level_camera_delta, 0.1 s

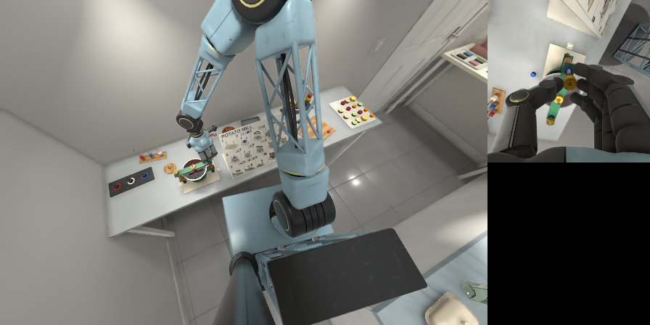R -203 756 433, 2 100 -5, 64 -5 -76, 22, tips 0 -21 175, 30 15 176, 0 24 178, -30 14 176. Base. Camera 983, 0 89 45, 100 0 0

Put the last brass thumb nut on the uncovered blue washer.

R501519500499500501486t500507497i500500500m500487496r500501500 B500500500
